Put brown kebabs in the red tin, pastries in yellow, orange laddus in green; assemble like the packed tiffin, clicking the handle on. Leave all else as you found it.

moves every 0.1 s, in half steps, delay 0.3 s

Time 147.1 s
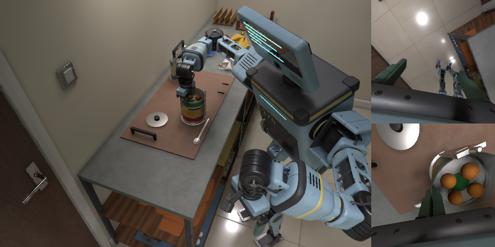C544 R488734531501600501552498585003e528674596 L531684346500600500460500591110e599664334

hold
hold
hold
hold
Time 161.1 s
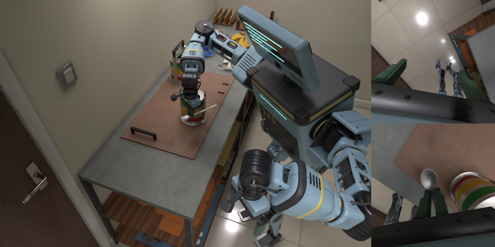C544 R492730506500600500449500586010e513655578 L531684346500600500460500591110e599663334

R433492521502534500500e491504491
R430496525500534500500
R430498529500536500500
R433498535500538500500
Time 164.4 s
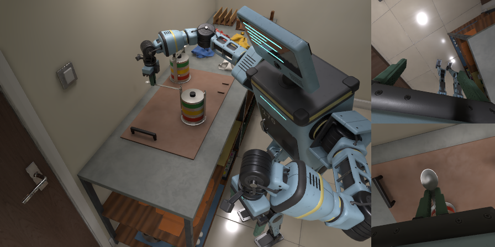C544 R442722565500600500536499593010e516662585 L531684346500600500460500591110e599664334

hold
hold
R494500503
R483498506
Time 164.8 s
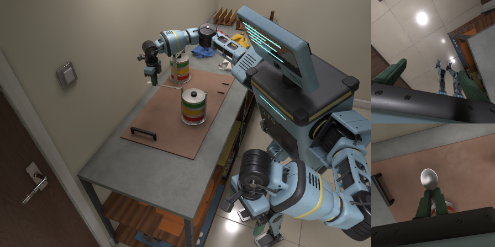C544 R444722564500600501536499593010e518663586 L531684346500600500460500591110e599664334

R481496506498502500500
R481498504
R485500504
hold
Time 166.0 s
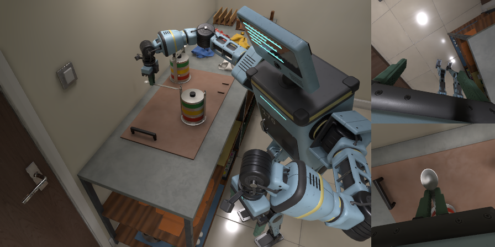C544 R440722566499600502536499593010e515662583 L531684346500600500460500591110e599664334

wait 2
R500502498
R503502496
R506502497
R510500497
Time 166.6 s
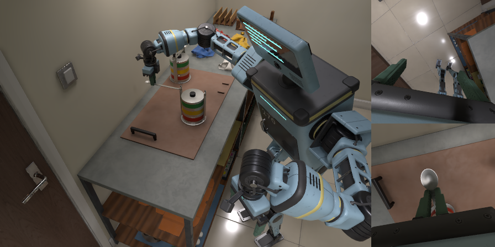C544 R441722565499600502535498594010e516662584 L531684346500600500460500591110e599664334

R513500496
R513500494
R509500495
hold
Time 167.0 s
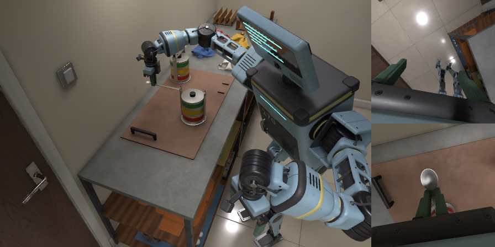C544 R442723565499600502535498594010e517662585 L531684346500600500460500591110e599664334

hold
hold
R510498497
R519498494
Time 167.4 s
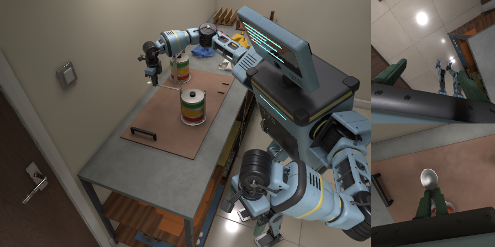C544 R444723564499600502535498594010e518663587 L531684346500600500460500591110e599664334

R523500493
R523500491
R526500489
R530498488
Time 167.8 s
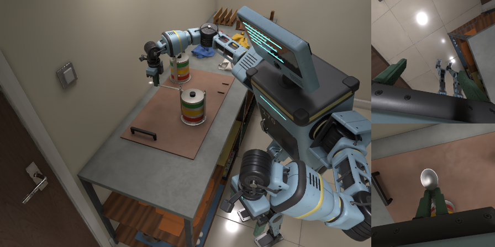C544 R447722563499600503535498594010e520663588 L531684346500600500460500591110e599664334

R538498485
R543500483
R545500482
R547500482
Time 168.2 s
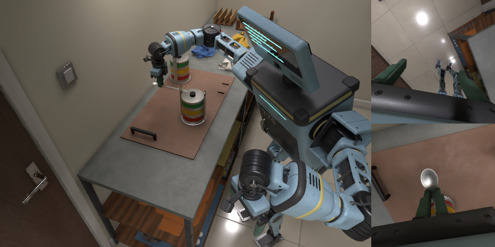C544 R453722561499600503535498594010e523666592 L531684346500600500460500591110e599664334

R547500482
R545500482
R543500481
R538500485
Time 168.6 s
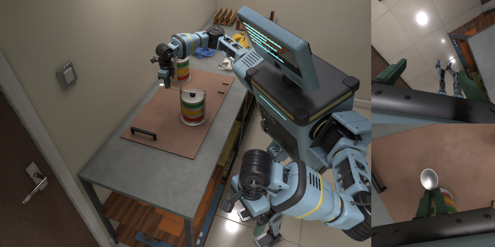C544 R463722557499600503535498593010e529671597 L531684346500600500460500591110e599664334

R523498491
hold
hold
hold
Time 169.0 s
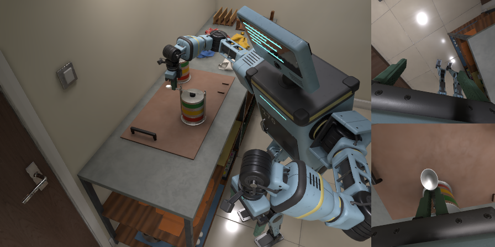C544 R472722554499600503535498593010e533678600 L531684346500600500460500591110e599664334

R502502498
R506502497
R511502495
R513500494
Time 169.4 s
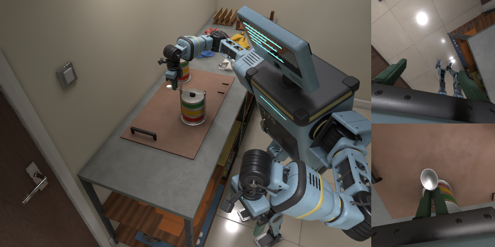C544 R472722554499600503535498593010e533678600 L531684346500600500460500591110e599664334

R515500494
R515500494
hold
R502502498500500500510
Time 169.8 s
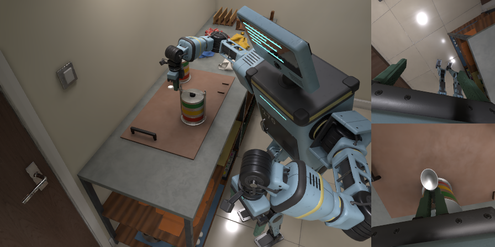C544 R475723553499600503535498593010e534680600 L531684346500600500460500591110e599664334

R500502500500500500508
hold
hold
hold
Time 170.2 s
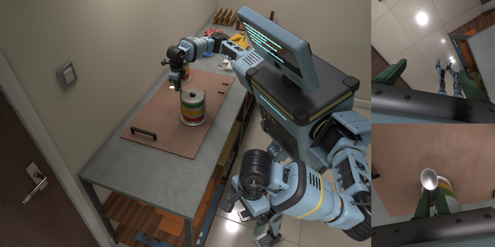C544 R476723552499600503535498593019e534681601 L531684346500600500460500591110e599664334

hold
R500488500
R496476501500500500495
R474480511
R449490521
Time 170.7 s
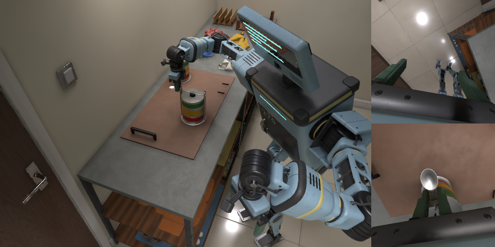C544 R476723552499600503535498593018e534681601 L531684346500600500460500591110e599664334

R430500527
R428506529
R453520520
R487530506
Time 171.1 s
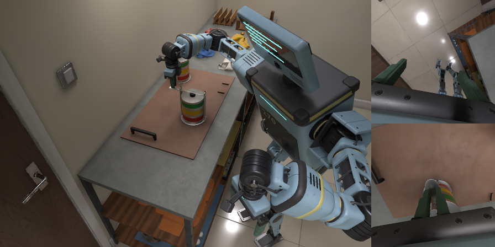C544 R469719555499600503535498593013e532676599 L531684346500600500460500591110e599664334

R515522494
R530508488
R528502490
R517500494
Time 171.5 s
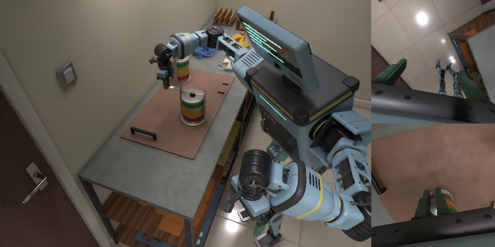C544 R461724558500600503535498593013e528670596 L531685346500600500460500591110e599664334

R506500497
R502500498
hold
hold
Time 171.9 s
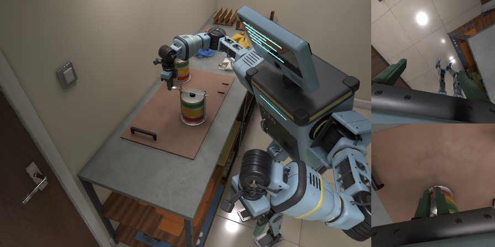C544 R466724556499600503535498593013e530674598 L531684346500600500460500591110e599664334

hold
R496478501
R490462499
R476476481502500502500e480472485
R463502459501502504523
R451526441501502506500
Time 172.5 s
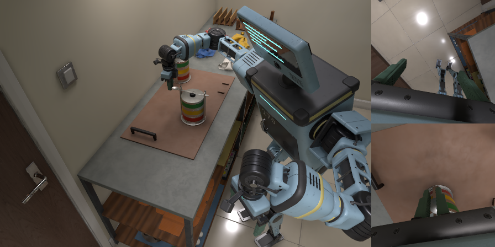C544 R466722556499600503535498593013e530673598 L531685346500600500460500591110e599664334

R444538432503502508500
R443542428503502508500
R443544428501500508500
R443546428501500508500
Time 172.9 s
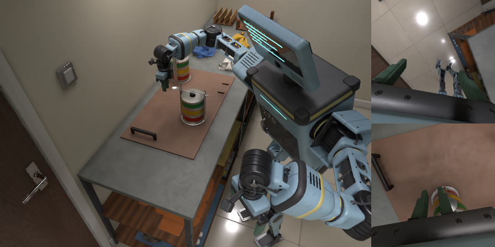C544 R458722548496600504536498593028e523665592 L531685346500600500460500591110e599663334

R445546430501502510500
R445546430501502510500
R445546430503502508500e450516421
R445548430503502508500
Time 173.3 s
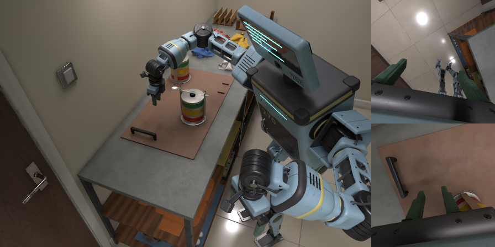C544 R446732532491599506537498593036e510658576 L531684346500600500460500591110e599663334

R446550432501502510500
R455548446501500508500
R467538461501500506500
R482522482
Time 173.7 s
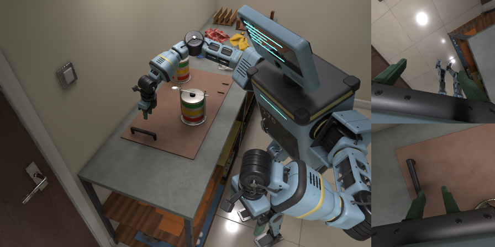C544 R434742516485599507539499592036e499661558 L531684346500600500460500591110e599663334

hold
hold
hold
hold
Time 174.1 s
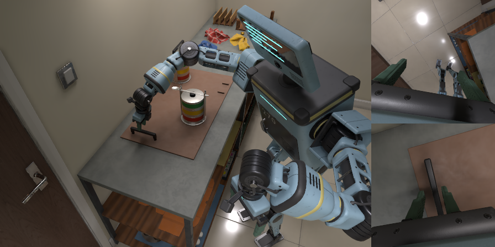C544 R427751507481598508539500592036e494666546 L531685346500600500460500591110e599663334

hold
R500516502
R500534502
R500542502
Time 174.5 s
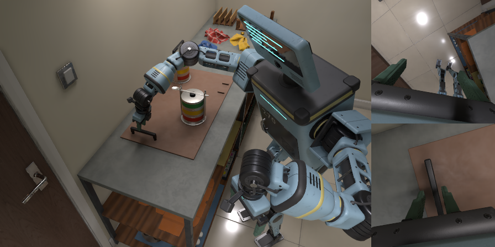C544 R427751507481598508539500592036e494666546 L531684346500600500460500591110e599663334

R500536500
R502530500
R500522500
R500516500
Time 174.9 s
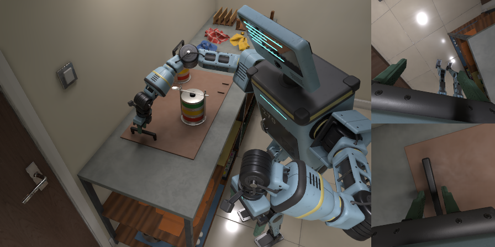C544 R427758507481598508539500592036e493669545 L531685346500600500460500591110e599663334

R500508500
hold
R500500500
R500500500500500500464
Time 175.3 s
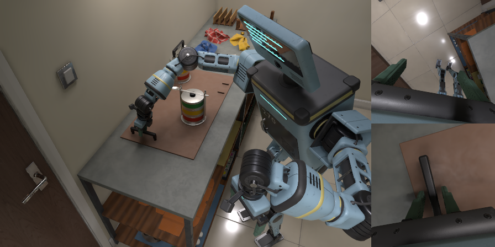C544 R427762507481598508539500592036e492672544 L531684346500600500460500591110e599663334

hold
hold
hold
hold
hold
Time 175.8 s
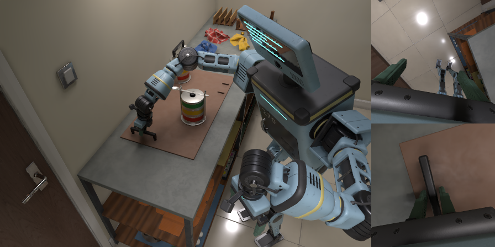C544 R427762507481598508539500592019e492672544 L531684346500600500460500591110e599663334

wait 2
R500480500500506500500
R500460500500512500500
R502452502500524500500e503480506
R505456505500534500500e503480504
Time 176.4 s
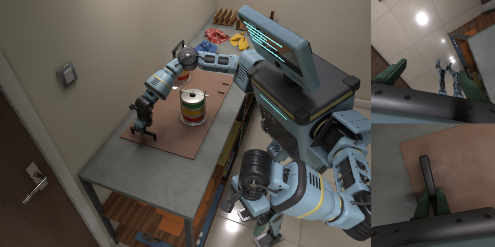C544 R427762507481598508540500592015e492672544 L531685346500600500460500591110e599663334

R507458505500536500500
R509458505500536500500
R513462508500536500500
R515464508500536500500
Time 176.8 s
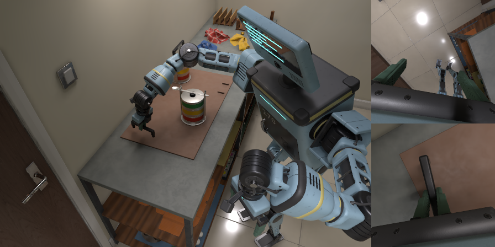C544 R428752508483598512557500582015e493667545 L531685346500600500460500591110e599664334

R515464510500536500500
R517462510500536500500
R523464511500536498500
R525466511500536498500
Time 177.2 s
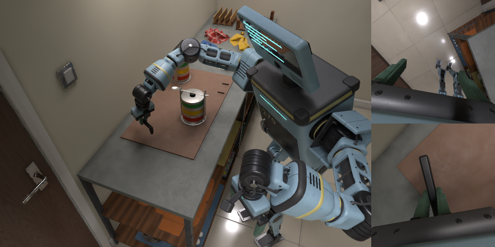C544 R430744510486598516577500563015e494662545 L531684346500600500460500591110e599664334

R524468513500536500500
R526470516500538500500
R528472516500538500500
R528472514500536500500e512484520
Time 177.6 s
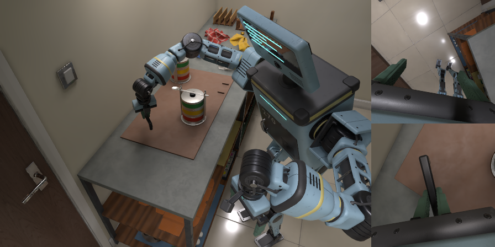C544 R435736512492598519592500539015e496656547 L531684346500600500460500591110e599664334

R530472516500536498500e511488522
R532474516500538500500
R532478516500538500500
R532476516500536500500
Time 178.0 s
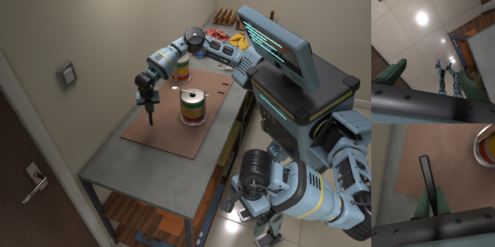C544 R441729516497598521599500512015e499651551 L531684346500600500460500591110e599663334

R534478517500536498500
R534478517500538498500
R536480517500538500500
R536482517500536500500
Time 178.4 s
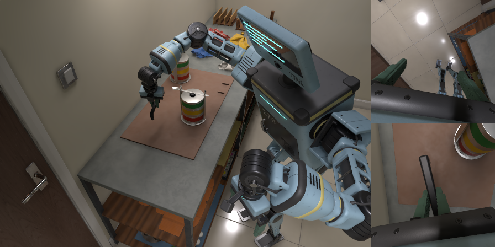C544 R449724520503598520599500483015e503648556 L531684346500600500460500591110e599663334

R536482517500536500500
R536484517500538500500
R536484517500538498500
R536484517500538498500
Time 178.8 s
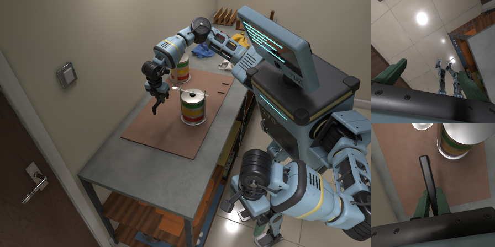C544 R457720524509598519590500456015e507644562 L531684346500600500460500591110e599664334

R536484517500536500500
R536486517500536500500e525504538
R536486517500538500500e525506538
R536486517500538500500
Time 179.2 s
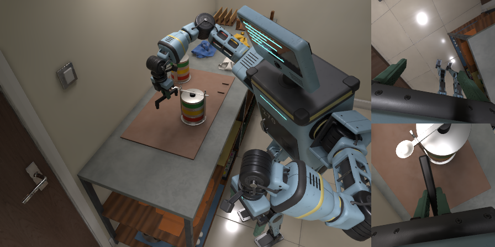C544 R464716527514598515573500432015e512642568 L531685346500600500460500591110e599664334

R536484517500536498500
R536486517500536498500
R534486517500536500500
R536486517500538500500
